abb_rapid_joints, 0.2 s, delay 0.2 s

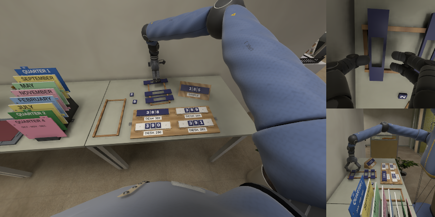R joints 104 1 -120 62 -70 26 -38, 935 74 49, -1 0 -100, -98 -18 1, 47, tips 0 -36 159, 15 34 160, -15 34 160. Torso joints 573. Base. Head 1 50. Camera 135 -1 605, 64 1 -77, 1 -100 0
MoveAbsJ [104.1,1.1,-119.9,62.1,-69.8,26.3,-38.3], vmax, fine, tool0;
g_MoveTo 46.9;
Set_thumb [0.0,-35.8,158.9];
Set_index [15.2,33.7,159.9];
Set_middle [-15.2,33.7,160.0];
Set_torso [573.4];
Set_base [0.0,0.0,0.0];
Set_head [0.6,49.6];

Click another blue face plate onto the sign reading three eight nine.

MoveAbsJ [102.9,2.7,-118.7,66.4,-70.0,24.4,-30.8], vmax, fine, tool0;
Set_thumb [0.0,-36.0,158.9];
Set_index [15.2,33.3,159.7];
Set_middle [-15.2,33.3,159.8];
Set_torso [575.2];
